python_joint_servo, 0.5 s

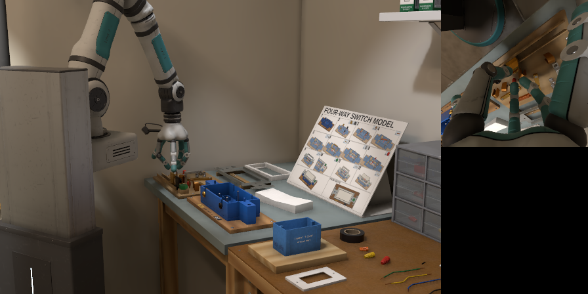R joints 6 18 134 0 28 30, 432 -37 68, 0 0 -100, 81 -58 0, 20, tips 0 -19 146, 111 -36 131, 10 14 146, -10 14 146, -113 -37 129. Torso joints 777. Base. Camera -1103 -1153 521, 84 51 -20, 52 -86 -1
arm.servo_j([0.100, 0.316, 2.332, -0.007, 0.491, 0.531])
arm.gripper.move(0.020)
arm.move_thumb(0.000, -0.019, 0.146)
arm.move_index(0.111, -0.036, 0.131)
arm.move_middle(0.010, 0.014, 0.146)
arm.move_ring(-0.010, 0.014, 0.146)
arm.move_little(-0.113, -0.037, 0.129)
torso.move(0.777)
base.move(0.000, 0.000, 0.000)

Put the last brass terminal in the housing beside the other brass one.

arm.servo_j([0.098, 0.353, 2.329, -0.008, 0.458, 0.525])
arm.gripper.move(0.022)
arm.move_index(0.112, -0.036, 0.130)
arm.move_middle(0.012, 0.015, 0.147)
arm.move_ring(-0.011, 0.015, 0.146)
arm.move_little(-0.114, -0.036, 0.129)
